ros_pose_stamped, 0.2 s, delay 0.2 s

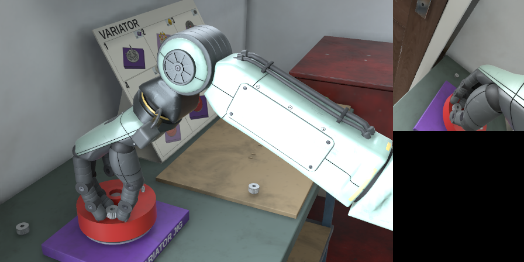R 609 28 893, 0 0 -100, 100 5 0, 13, tips 19 40 148, 31 70 150, 8 74 150, -13 50 70. Camera 237 451 1278, 44 -79 -43, -88 -48 0
pose: {position: {x: 0.6090, y: 0.0280, z: 0.8930}, orientation: {x: -0.687, y: -0.726, z: -0.002, w: 0.001}}
gripper: {position: 0.0132}
thumb: {thumb_x: 0.0188, thumb_y: 0.0396, thumb_z: 0.1482}
index: {index_x: 0.0310, index_y: 0.0699, index_z: 0.1505}
middle: {middle_x: 0.0080, middle_y: 0.0739, middle_z: 0.1503}
ring: {ring_x: -0.0132, ring_y: 0.0500, ring_z: 0.0704}

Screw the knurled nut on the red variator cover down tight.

pose: {position: {x: 0.6090, y: 0.0266, z: 0.8931}, orientation: {x: -0.479, y: -0.878, z: -0.001, w: 0.000}}
gripper: {position: 0.0209}
thumb: {thumb_x: 0.0188, thumb_y: 0.0355, thumb_z: 0.1482}
index: {index_x: 0.0300, index_y: 0.0733, index_z: 0.1496}
middle: {middle_x: 0.0080, middle_y: 0.0775, middle_z: 0.1493}
ring: {ring_x: -0.0132, ring_y: 0.0499, ring_z: 0.0698}
